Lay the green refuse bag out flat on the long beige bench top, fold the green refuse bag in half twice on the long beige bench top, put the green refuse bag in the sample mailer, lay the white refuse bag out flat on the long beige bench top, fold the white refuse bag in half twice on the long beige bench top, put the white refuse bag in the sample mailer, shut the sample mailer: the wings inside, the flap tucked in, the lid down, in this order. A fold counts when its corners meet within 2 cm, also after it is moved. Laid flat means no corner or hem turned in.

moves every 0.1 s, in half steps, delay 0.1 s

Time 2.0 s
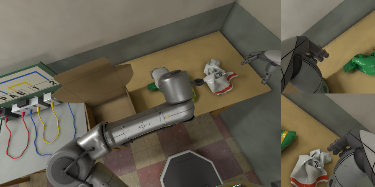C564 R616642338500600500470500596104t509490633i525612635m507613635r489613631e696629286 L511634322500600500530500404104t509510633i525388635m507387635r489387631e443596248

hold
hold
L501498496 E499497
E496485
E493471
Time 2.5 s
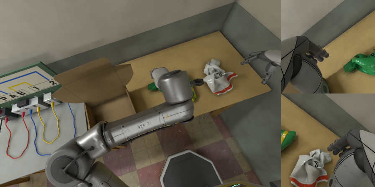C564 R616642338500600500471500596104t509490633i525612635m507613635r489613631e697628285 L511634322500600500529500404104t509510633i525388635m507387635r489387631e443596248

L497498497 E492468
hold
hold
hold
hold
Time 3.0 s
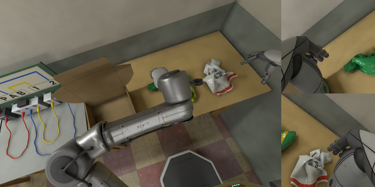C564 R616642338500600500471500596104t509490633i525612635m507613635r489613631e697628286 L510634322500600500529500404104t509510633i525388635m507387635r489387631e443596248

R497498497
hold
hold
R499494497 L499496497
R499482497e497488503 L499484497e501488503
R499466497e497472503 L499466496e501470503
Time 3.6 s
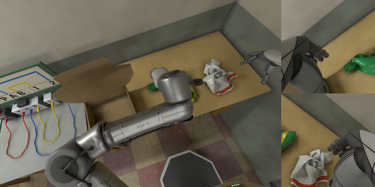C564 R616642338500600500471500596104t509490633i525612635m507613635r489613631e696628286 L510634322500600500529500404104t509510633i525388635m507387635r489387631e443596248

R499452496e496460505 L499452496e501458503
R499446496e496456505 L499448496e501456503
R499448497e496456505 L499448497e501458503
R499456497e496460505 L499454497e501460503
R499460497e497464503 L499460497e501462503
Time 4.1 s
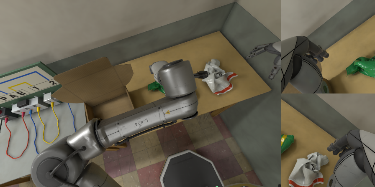C564 R616630338500600500471500596104t509490633i525612635m507613635r489613631e696618286 L510622322500600500529500404104t509510633i525388635m507387635r489387631e443585248

R499462497e497464503 L499462497e499464502
R499470496e500468500 L497472497e499470504
Re500482500 L497486495e499484504
hold
L499500497
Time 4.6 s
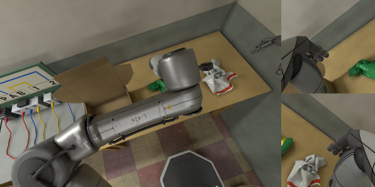C564 R616623338500600500471500596104t509490633i525612635m507613635r489613631e697609286 L510614322500600500529500404104t509510633i525388635m507387635r489387631e443576248

hold
hold
hold
Li498500500m499509500r500502500
Li496500500m499532493r499527500
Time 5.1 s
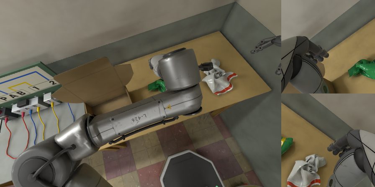C564 R616623338500600500471500596104t509490633i525612635m507613635r489613631e697609286 L510614322500600500529500404104t509510633i525388635m507387635r489387631e443576248

Li493500500m499556471r499558481
Li494500500m501549453r500561454
Lm503527456r501535447
Lm502508476r501511467
Lm500502492r501502488
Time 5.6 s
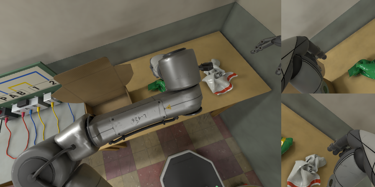C564 R616623338500600500471500596104t509490633i525612635m507613635r489613631e697609286 L510614322500600500529500404074t509510633i517388634m507451589r488456587e443576248

Lm500501498r501500493
hold
hold
Ri499500500m500493500r500499500
Ri496500500m499472494r499479500
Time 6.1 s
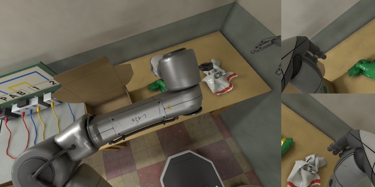C564 R616623338500600500471500596104t509490633i525612635m507613635r489613631e697609286 L510614322500600500529500404073t509510633i517388634m507453581r489456571e443576248

Ri493500500m499447474r499445485
Ri493500499m500447451r500438458
Rr501460444
Ri498502499m501490475r502487459
hold
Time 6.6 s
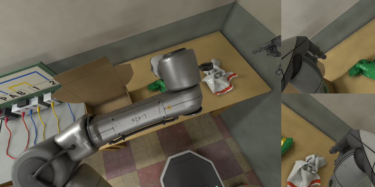C564 R616623338500600500471500596073t509490633i517608635m506549590r488545589e697609286 L510614322500600500529500404073t509510633i517388634m507453581r489456571e443576248

Rm500499495
Rm500500498
hold
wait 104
R495500496497502501500
R488504498494504506500
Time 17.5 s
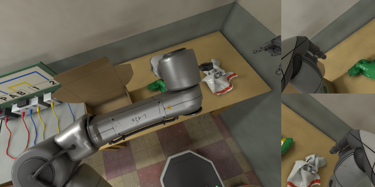C564 R616623338500600500471500596072t509490633i516609635m506547580r490543572e697609286 L510614322500600500529500404073t509510633i517388634m507453581r489456571e443576248

R477512499487508515500e490510514
R465522498479512521500e486510517
R455528497469518526500e480512523
R444532497461524532500e474520530
R433536500453532536500e471524533
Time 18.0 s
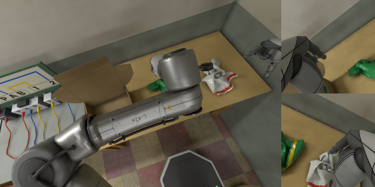C564 R608627337485598484479512597072t509490633i516609635m506547580r490543572e694611289 L511614322500600500529500404073t509510633i517388634m507453581r489456571e443576248

R424540502445538537500e466524536
R419540504437544535500e460526540
R414542507429552533500e456528541
R410546512422560528500e449530543
R408550520416566522500e448528540
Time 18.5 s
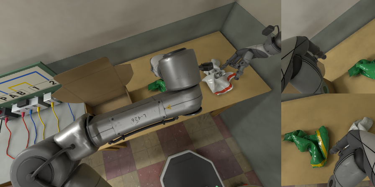C564 R584638338440563450505565576072t509490633i516609635m506547580r490543572e685617298 L510614322500600500529500404073t509510633i517388634m507453581r489456571e443576248

R408554526412572515500e438524544
R410562533408578505500e435522543
R413572538405582496500e431522539
R420584542405584488500e427520538
R430592545405584481500e427518534
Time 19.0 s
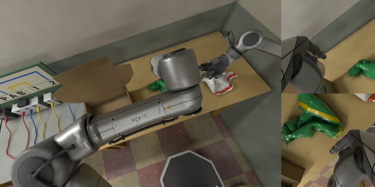C564 R559654348406522472526596488072t509490633i516609635m506547580r490543572e669623309 L510614322500600500529500404073t509510633i517388634m507453581r489456571e443576248

R440598546410584474500e423514533
R450600547413586469500e422514530
R459600546418586466500e426512523
R470594543423584464500e425508521
R481586542432580464500e425506519
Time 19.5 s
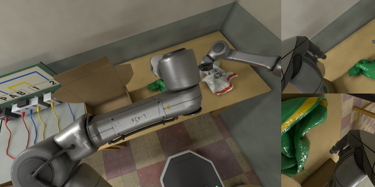C564 R545681363413545522502546411072t509490633i516609635m506547580r490543572e650627317 L510614322500600500529500404073t509510633i517388634m507453581r489456571e443576248

R487576542439576467500e429504514
R491564541447574469500e431504512
R496550539456570472500e440502511
R499538537463564476500e446500506
R500528534470556480500e451500504
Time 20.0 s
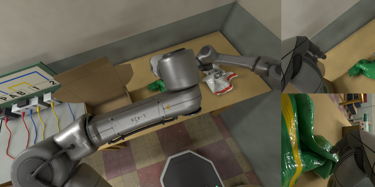C564 R543701375453581535447505415072t509490633i516609635m506547580r490543572e632627321 L510614322500600500529500404073t509510633i517388634m507453581r489456571e443576248

R499518531476548484500e454502500
R498510527481542488500e460500500
R500506521486534491500
R500502515492524493500
R500498508495514496500
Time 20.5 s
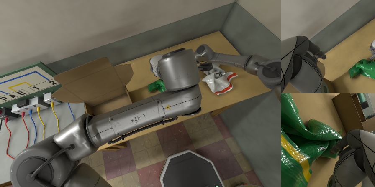C564 R544706383476592531419499442072t509490633i516609635m506547580r490543572e623626321 L510614322500600500529500404073t509510633i517388634m507453581r489456571e443576248

R499496502
hold
hold
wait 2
R502498494
R502496494
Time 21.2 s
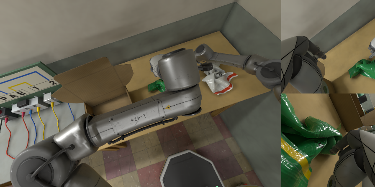C564 R544706384478593531417499445072t509490633i516609635m506547580r490543572e621626321 L510614322500600500529500404073t509510633i517388634m507453581r489456571e443576248

hold
hold
hold
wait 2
Rt501503501i500499500 L511518499t500497500i499506501
Rt501507501i500496500 L523542501t501493501i499509501
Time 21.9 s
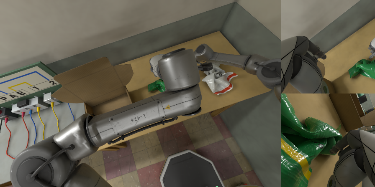C564 R544706384478593531417499445072t509490633i516609635m506547580r490543572e622626321 L510614322500600500530500404073t509510633i517388634m507453581r489456571e443576248

R501498496t502510501i500494500 L535566502t502491501i500511501
Rt502510500i500495499 L543582503500502500500t501490500i500510500
Rt502509500i500498498 L547592504t502490500i500510498
Rt502509497i500498498 L549594505t502490497i500510494
Rt502510494i500496499 L549594503503502499500t502490493i500510491e529556547
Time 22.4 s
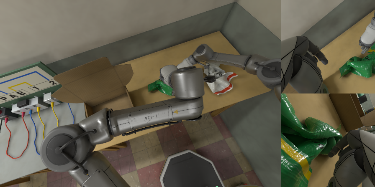C564 R544706384478593531417499445052t511505634i517598636m506547580r490543572e622625321 L520635324500600499529499404049t511495634i516407634m507453581r489456571e447585257

Rt503510491i500493496 L549592503t502490491i500509491e529554542
Rt503509491i500491493 L549592503t502491491i500509494
Rt502509494i500491490 L549594505500502500500t502491495i500504498
Rt501502497i500491492 L547594504t500499498i500503500
Ri500496495 L547594504t500501500i500502500
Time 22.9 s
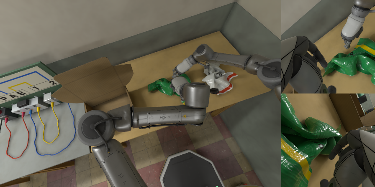C564 R544706384478593531417499445029t515521623i517585626m506547580r490543572e622625321 L534660325500600500527500404026t515479623i517420624m507453581r489456571e455600269

Ri500496499 L547594504503502499500t500501500e539566531
Ri500497500 L547594502t500498500e542566528
Rt500502500 L547592502502502501500t501496500e547570525
Rt501504501 L547592504t500498500i501503499m500500499e546572521
Rt500506499i501493498m500500499r500500498 L547592504503502499500t501491498i502511497m500500497r500500498e547566517
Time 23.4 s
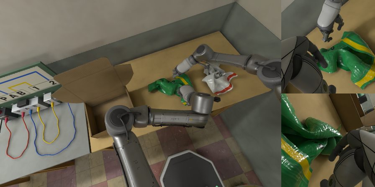C564 R544706384478593531417499445027t515520622i517579624m506547580r490543572e622625321 L547686327499600500526500403025t515478623i517422624m507453581r489456571e467618277

Rt500499500i500499500m501500500r500500499 L543590503t500499500i500499500m500500499r500500501e543568511
Rt500501500 L535570502m500500501r500500501e537554507
Rr500500501 L527550502e528538504
L513528500500502500500t500501500
Ri500501500m499500500
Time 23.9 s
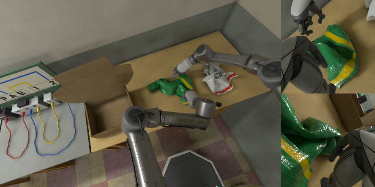C564 R544706384478593531417499445023t515523622i517578624m507547580r490543571e622625321 L557705328500600501525501403023t515477623i517422623m507453580r489456572e478632281

hold
hold
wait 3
L497496495
hold
hold
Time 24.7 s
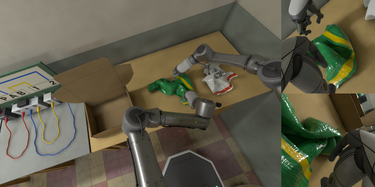C564 R544706384478593531417499445023t515523622i517578624m506547580r490543571e622625321 L556706328500600501524501403023t515477622i517422623m507453580r489456572e479633281

hold
R503514499501502498500 L499514504
R506532502 L500532508
R507546504 L499548510
R507548504 L497552510
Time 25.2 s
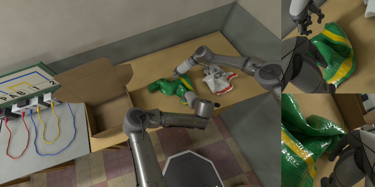C564 R545711384479593531416499445023t515523622i517578624m506547580r490543571e621628321 L556710329500600500524500403023t515477622i517422623m507453580r489456572e479635280

R506544500 L498546506e511526497
R504534499 L499536502
R501524496 L500524500
R500516494 L499518497
R499506496
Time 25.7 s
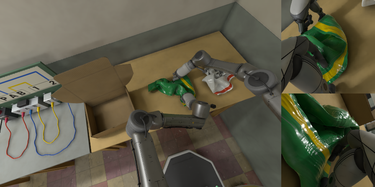C564 R546720386479593531416499445023t515523622i517578623m506547580r490543571e617639319 L556721331500600500524501403023t515477622i517422623m507453580r489456572e481642279

Rt500502500i500499500 Lt500498500i500501500
R503506497t501505500i501496500 L497504501t501495500i500504500
R504506499 L497504503
R506506500 L496504505t501495500i501504500
R508506500t500504501i500496501 L496502505t501496500i501504501
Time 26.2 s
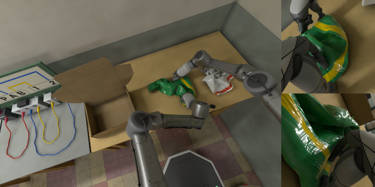C564 R546721386479593531416499445018t516527622i517576623m506547580r490543571e616640319 L556721332500600501524501403017t516473622i517425623m507453580r489456572e482643279

R508506500t500504501 L496502505t500496500i500503501
R509506499t500504501i500496501 L498502506t501496500i500503501
R511508499t501504500i501495500 L498502506t501496500i500503501
R510508501t501505500 L498502506t500496500i500503501
R510508501t501505500i501495500 L498502506t500496500i500503501
